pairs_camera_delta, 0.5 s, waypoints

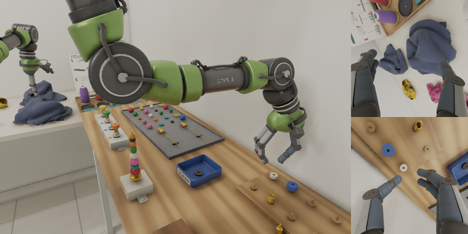R 269 111 593, -10 91 41, -99 -10 -3, 31, tips 0 -25 146, 12 24 146, -12 24 146. L -647 -171 1049, -5 53 84, -10 84 -54, 126, tips 0 75 145, 12 -74 147, -12 -74 147. Base. Camera 419, 1 -92 -40

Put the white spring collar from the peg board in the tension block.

R: position x=+13 y=+17 z=+0 rotation rx=-0.4 ry=+0.9 rz=+0.0 grip=+1 thumb thumb_x=+0 thumb_y=+0 thumb_z=+0 index index_x=+0 index_y=+1 index_z=+0 middle middle_x=+0 middle_y=+1 middle_z=+0 | L: position x=+0 y=+0 z=+0 rotation rx=+0.0 ry=+0.0 rz=-0.1 | base forward=+0 left=+0 turn_left=+0.0
